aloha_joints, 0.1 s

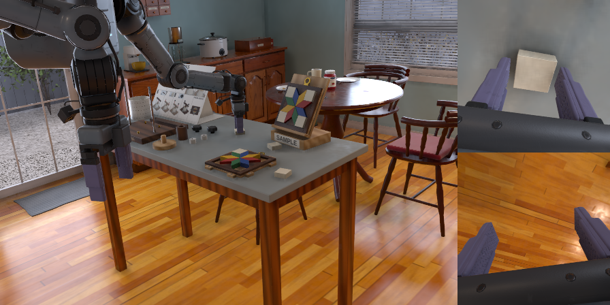R joints -32 107 14 119 -67 4 127, 356 -448 280, 0 0 -100, 0 100 0, 94. L joints 13 28 60 49 -11 -80 -31, 281 740 25, 0 0 -100, -38 93 0, 56. Torso joints 689. Base. Camera 806 -1134 607, -28 90 -34, 96 27 -7
[0.226, 0.496, 1.050, 0.858, -0.191, -1.398, -0.542, 0.60, -0.554, 1.863, 0.249, 2.078, -1.170, 0.063, 2.208, 1.00, 0.689, 0.000, 0.000, 0.000]

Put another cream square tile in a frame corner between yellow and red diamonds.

[0.227, 0.493, 1.061, 0.860, -0.195, -1.396, -0.546, 0.17, -0.555, 1.863, 0.249, 2.078, -1.170, 0.063, 2.208, 1.00, 0.689, 0.000, 0.000, 0.000]
